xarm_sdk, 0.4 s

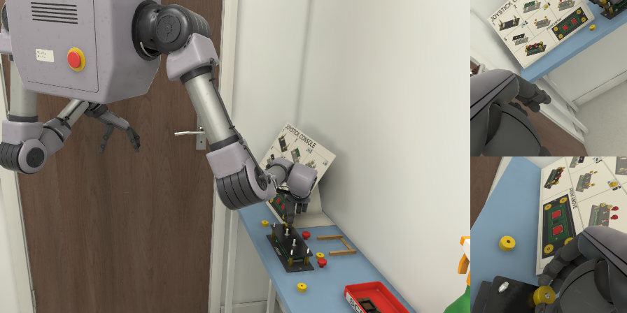R 405 -411 863, 0 1 -100, 95 31 0, 17, tips 12 32 124, 22 63 125, 5 64 125, -11 40 59, -27 38 54. L 319 190 1018, 0 0 -100, -70 72 0, 96, tips 15 12 123, 26 -105 124, 5 -106 125, -16 -106 122, -40 -102 103. Base. Camera -721 -684 1484, 87 37 -34, 41 -91 6
right.set_servo_cartesian([405.3, -411.1, 862.9, -179.9, -0.4, 108.2])
right.set_gripper_position(147)
right.move_thumb(11.8, 31.7, 124.0)
right.move_index(21.8, 62.5, 125.1)
right.move_middle(5.0, 64.1, 125.2)
right.move_ring(-11.5, 40.3, 58.8)
right.move_little(-27.3, 38.2, 53.5)
left.set_servo_cartesian([319.4, 189.7, 1018.5, -179.9, -0.2, -135.8])
left.set_gripper_position(850)
left.move_thumb(15.0, 12.0, 123.1)
left.move_index(25.9, -105.4, 124.4)
left.move_middle(5.0, -106.2, 125.3)
left.move_ring(-16.1, -106.4, 121.7)
left.move_little(-39.7, -102.0, 103.2)
base.move(0.0, 0.0, 0.0)

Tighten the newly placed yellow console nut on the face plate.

right.set_servo_cartesian([406.7, -410.7, 862.9, -179.8, -0.1, 78.0])
right.set_gripper_position(10)
right.move_thumb(18.8, 55.2, 115.5)
right.move_index(20.9, 53.0, 121.8)
right.move_middle(5.0, 52.6, 120.3)
right.move_ring(-11.5, 41.4, 56.7)
right.move_little(-27.3, 39.4, 51.2)
left.set_servo_cartesian([319.9, 189.5, 1018.6, -179.9, -0.2, -135.8])
base.move(0.0, -0.1, 0.0)
